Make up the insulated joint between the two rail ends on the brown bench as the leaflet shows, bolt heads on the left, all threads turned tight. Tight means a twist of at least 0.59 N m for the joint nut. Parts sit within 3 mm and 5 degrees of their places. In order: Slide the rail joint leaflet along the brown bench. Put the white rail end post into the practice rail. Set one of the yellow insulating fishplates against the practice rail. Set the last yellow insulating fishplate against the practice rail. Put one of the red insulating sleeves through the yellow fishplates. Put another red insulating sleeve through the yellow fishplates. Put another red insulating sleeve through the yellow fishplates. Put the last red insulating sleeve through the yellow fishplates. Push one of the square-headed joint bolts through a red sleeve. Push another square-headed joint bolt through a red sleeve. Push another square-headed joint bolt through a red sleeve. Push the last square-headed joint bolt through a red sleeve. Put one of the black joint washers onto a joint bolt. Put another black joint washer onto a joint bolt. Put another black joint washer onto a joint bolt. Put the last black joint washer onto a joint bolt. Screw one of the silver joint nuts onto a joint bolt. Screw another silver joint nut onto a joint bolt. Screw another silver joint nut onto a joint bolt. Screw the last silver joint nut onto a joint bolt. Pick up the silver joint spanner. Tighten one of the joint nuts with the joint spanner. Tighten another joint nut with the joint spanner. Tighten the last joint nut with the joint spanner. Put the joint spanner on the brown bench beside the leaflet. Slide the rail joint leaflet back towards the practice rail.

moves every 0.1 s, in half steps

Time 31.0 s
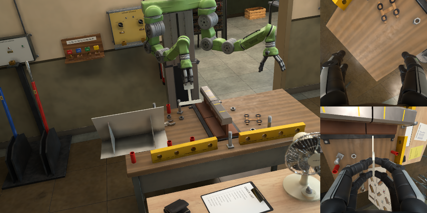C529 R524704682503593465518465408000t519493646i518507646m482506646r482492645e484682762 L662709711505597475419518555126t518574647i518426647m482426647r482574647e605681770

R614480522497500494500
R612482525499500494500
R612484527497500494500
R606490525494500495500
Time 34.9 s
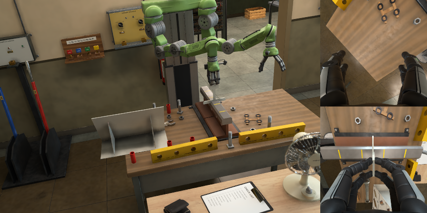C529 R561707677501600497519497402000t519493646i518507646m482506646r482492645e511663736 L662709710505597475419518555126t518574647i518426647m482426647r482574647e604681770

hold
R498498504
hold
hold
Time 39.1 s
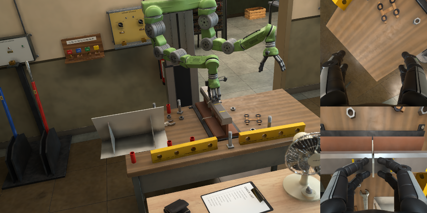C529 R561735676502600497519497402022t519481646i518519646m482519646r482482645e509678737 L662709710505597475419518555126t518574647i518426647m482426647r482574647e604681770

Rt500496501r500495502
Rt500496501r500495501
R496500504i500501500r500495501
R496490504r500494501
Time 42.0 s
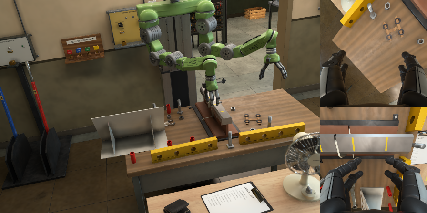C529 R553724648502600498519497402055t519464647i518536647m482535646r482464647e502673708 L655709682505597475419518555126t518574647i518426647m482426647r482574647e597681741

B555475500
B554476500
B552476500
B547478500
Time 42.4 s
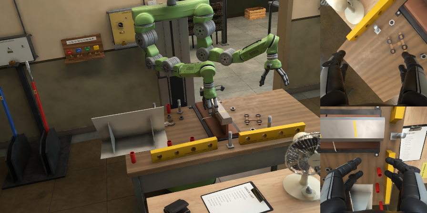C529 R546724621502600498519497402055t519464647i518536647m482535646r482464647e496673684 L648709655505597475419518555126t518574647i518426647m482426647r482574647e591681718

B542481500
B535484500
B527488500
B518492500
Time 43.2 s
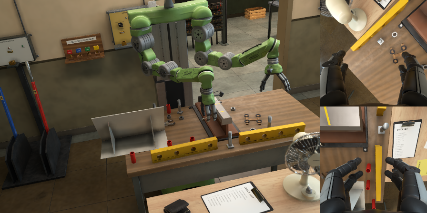C529 R542724607502600497519497402055t519464647i518536647m482535646r482464647e491673667 L644709641505597475419518555126t518574647i518426647m482426647r482574647e586681700

hold
hold
hold
hold
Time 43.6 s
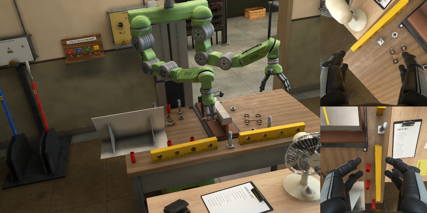C529 R542724606502600498519497402055t519464647i518536647m482535646r482464647e491673666 L644709640505597475419518555126t518574647i518426647m482426647r482574647e586681699

hold
hold
R473510493504500500500
R444526480508500501500
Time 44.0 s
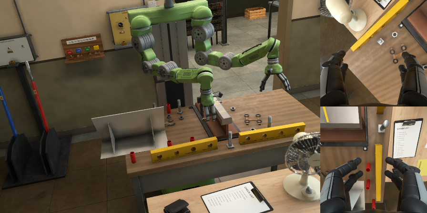C529 R539726605502600499519499402055t519464647i518536647m482535646r482464647e491673666 L644709640504597475419518555126t518574647i518426647m482426647r482574647e586681700

R415540467516500504500
R401546462522500504500
R395548461525500507500
R395550463523500506500
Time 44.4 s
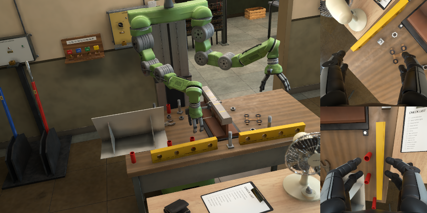C529 R520735597498599515519515403055t519464647i518536647m482535646r482464647e484673658 L644709640505597475419518555126t518574647i518426647m482426647r482574647e586681699

R399550464521500506500
R405554468518500504500
R434554477510500503500
R465554490
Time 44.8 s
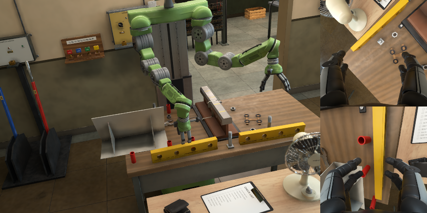C529 R504747592496596526518527405055t519464647i518536647m482535646r482464647e479673647 L644709640505597475419518555126t518574647i518426647m482426647r482574647e586681700

R488534499e498526496 Le502498498
hold
hold
hold
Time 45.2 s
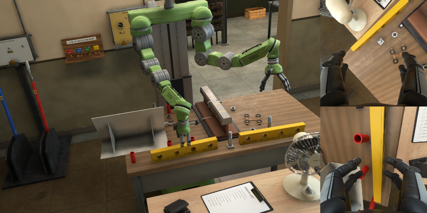C529 R503750591495597525518526405055t519464647i518536647m482535646r482464647e479676647 L644709640505597475419518555126t518574647i518426647m482426647r482574647e586681700

hold
hold
R500520502
R502540502500498500500
R502546504
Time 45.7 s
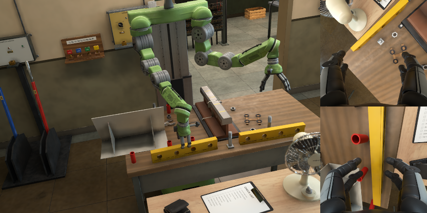C529 R503754591495597526519526405055t519464647i518536647m482535646r482464647e479678646 L644709640505597475419518555126t518574647i518426647m482426647r482574647e586681700

R500538502
R498534502
R498528502
R498516504
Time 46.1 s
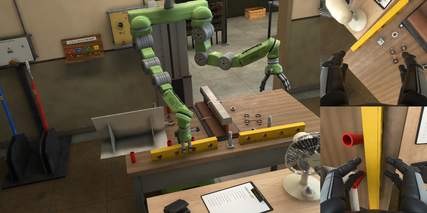C529 R504761591495597526519526405055t519464647i518536647m482535646r482464647e480680645 L644709640505597475419518555126t518574647i518426647m482426647r482574647e586681700

R498504502
hold
hold
Rt500503500i500497500m500497500r500503500
Rt500509500i500492500m500492500r500509500
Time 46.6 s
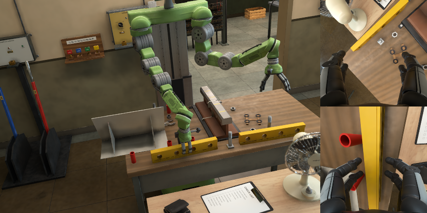C529 R504762591495597525519526405052t519466647i518534647m482534647r482466647e480680645 L644709640505597475419518555126t518574647i518426647m482426647r482574647e586681700

Rt500513500i500488500m500488500r500512500
Rt500513500i500488500m500488500r500513500
Rt500513500i500488500m500488500r500513500
Rt500506500i500489500m500489500r500507500
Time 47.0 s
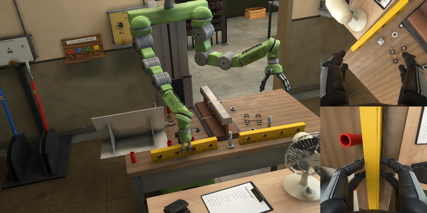C529 R504762592495597525519526405024t519480648i518521647m482520647r482479647e480680645 L644709640505597475419518555126t518574647i518426647m482426647r482574647e586681700

Rt500500499i500495500m500495500r500501499
Rt500510496i500490496m500491496r500512495
Rt500523490i500474487m500474487r500530486
Rt500533483i500461476m500461476r500543475
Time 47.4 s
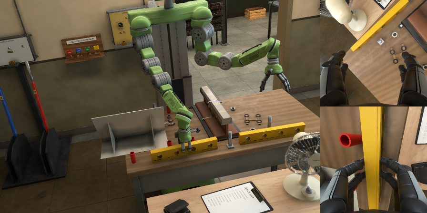C529 R504762591495597525519526405021t519481647i518518646m482518646r482481646e480680645 L644709640505597475419518555126t518574647i518426647m482426647r482574647e586681700

Rt500537479i500456471m500456471r500547469
Rt500535479r500546470
Rt500534480m500457472r500545471
Rt500534481i500457472r500544472
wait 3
R498496504
hold
hold
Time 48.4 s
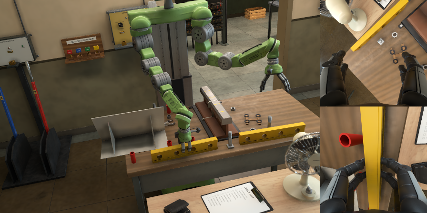C529 R504762591495597525519525405020t519483646i518518646m482518646r482482646e480680645 L644709640505597475419518555126t518574647i518426647m482426647r482574647e586681700

R497466506t500533482i500457473m500458473r500543473
R501436510
R509418515492494495500
R516412524483486490500
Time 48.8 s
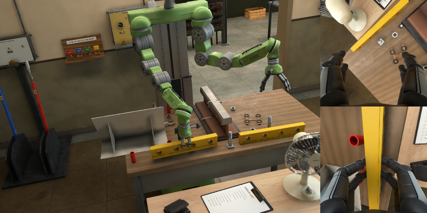C529 R505754593496597524521524405020t519484646i518519647m482519646r482483646e479680650 L644709639504597475419518555126t518574647i518426647m482426647r482574647e586681700

R517430528475478487500t500531483i500457473m500458474r500541474
R518448522471472487500t500530483r500540475
R518466516471470489500t500530484i500458474m500459475r500540476
R517470512469472491500
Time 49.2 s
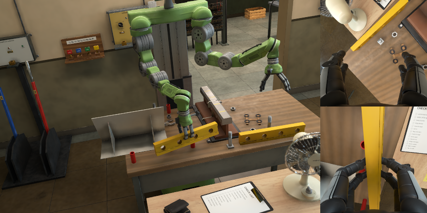C529 R509745597502600504539503408020t519483646i518519647m482519646r482483646e475686665 L644709640504597475419518555126t518574647i518426647m482426647r482574647e586681700

R515472510469472493500
R513476513466472495500
R515476516466470499500t500529484
R512480517468470501500
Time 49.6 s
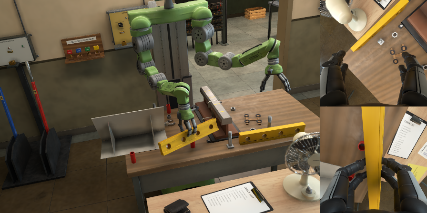C529 R512742598506598482556482419020t519483646i518519647m482519646r482483646e472694677 L644709640504597475419518555126t518574647i518426647m482426647r482574647e586681700

R512480519472468503500
R510482521475466508500
R510484523479462510500
R508484525481462510500
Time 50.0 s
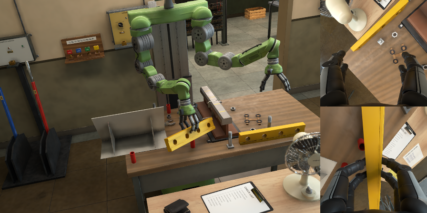C529 R515740601508594467575472440020t519483646i518519647m482519646r482483646e470699686 L644709640505597475419518555126t518574647i518426647m482426647r482574647e586681700

R507486527485462513500
R505486527487462513500
R506486525487460513500
R506488525487460513500
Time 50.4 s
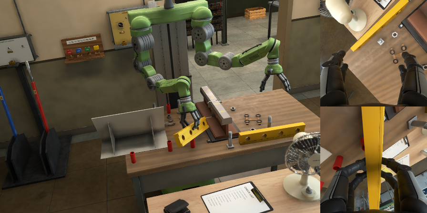C529 R517739606510591461591475466020t519483646i518519647m482519646r482483646e467702692 L644709640505597475419518555126t518574647i518426647m482426647r482574647e586681700

R506488525489460513500
R504488524490460515500
R504486524491460513500
R504486524491460513500
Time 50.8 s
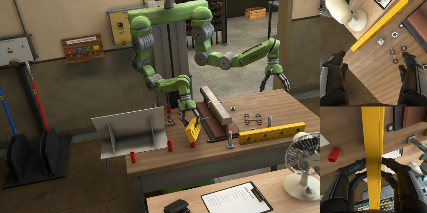C529 R518738610512590458599484495020t519483646i518519647m482519646r482483646e465703696 L644709640505597475419518555126t518574647i518426647m482426647r482574647e586681700

R504486522491460513500
R504486522491458513500
R504486521493458511500
R504486521493460511500
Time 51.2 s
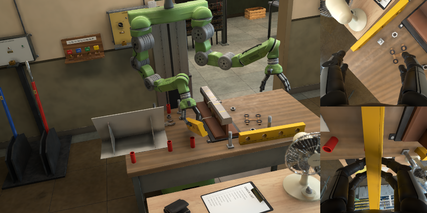C529 R520737614517589457597494525020t519483646i518519647m482519646r482483646e463704699 L644709640505597475419518555126t518574647i518426647m482426647r482574647e586681700

R504486521493460511500t499529485i500458473m500458474r500539477
R504486521493458511500
R502486520493458509500
R502486520495458510500
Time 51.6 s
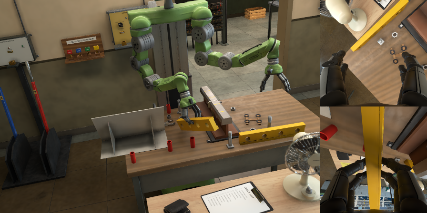C529 R521736617521588459585504552020t518483646i518519646m482519646r482483646e462705701 L644709640505597475419518555126t518574647i518426647m482426647r482574647e586681700

R502482520495458510500
R504482521493458509500
R502484520493458507500
R502484520495458508500
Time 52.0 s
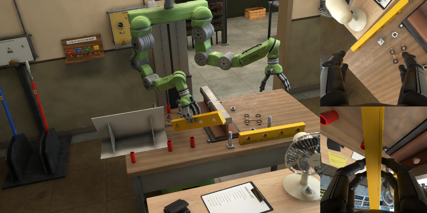C529 R522735621527589463565511575020t518483646i518519646m482519646r482483646e461705702 L644709640505597475419518555126t518574647i518426647m482426647r482574647e586681700

R502482520497458508500
R502482522497458508500
R502482524497458508500
R499482526497458508500
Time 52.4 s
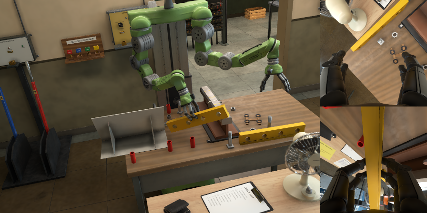C529 R523733625531590470539516590020t518483646i518519646m482519646r482483646e461705702 L644709640505597475419518555126t518574647i518426647m482426647r482574647e586681700

R501482526497456508500
R499484526497456508500
R499484526497458506500
R499484528499458506500t500528486m500458473r500538478
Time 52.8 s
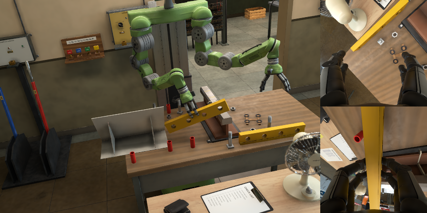C529 R524732630534591478509520598020t518483646i518519646m482519646r482483646e461704701 L644709640505597475419518555126t518574647i518426647m482426647r482574647e586681700

R499484530499456506500
R499484530499456506500
R499484530500458504500
R499486530500458502500
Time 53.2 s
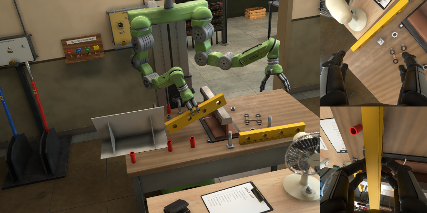C529 R525730635535593487482520596020t518483646i518519646m482519646r482483646e461703701 L644709640505597475419518555126t518574647i518426647m482426647r482574647e586681699

R497488532500456502500
R497488532498456504500
R499488530498456502500
R501490530498456502500
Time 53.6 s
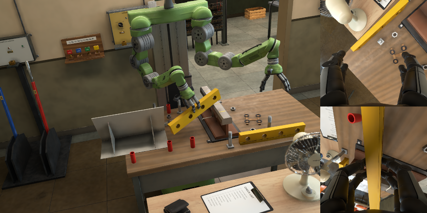C529 R525729642535594498449520584020t518483646i518519646m482519646r482483646e461702701 L644709640505597475419518555126t518574647i518426647m482426647r482574647e586681699

R501490530496456500500
R501490530494458499500
R503492532494458499500
R505494533494456499500
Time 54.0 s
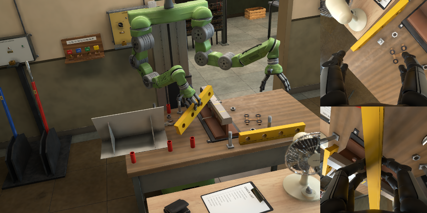C529 R526729648534594505426523564020t518483646i518519646m482519646r482483646e461701701 L644709640505597475419518555126t518574647i518426647m482426647r482574647e586681699

R505496535492456497500
R507498535490458497500
R510506541488460499500r500537479
R515512548484460500500
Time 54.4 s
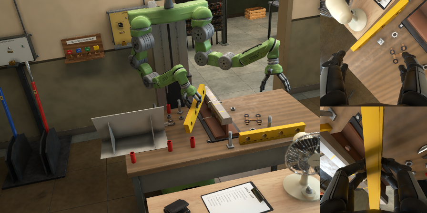C529 R528731655532594508411527537020t518483646i518519646m482519646r482483646e461703703 L644709640505597475419518555126t518574647i518426647m482426647r482574647e586681699

R522518559482460502500
R526520565481462504500
R529524569479462504500
R531530569480466502500
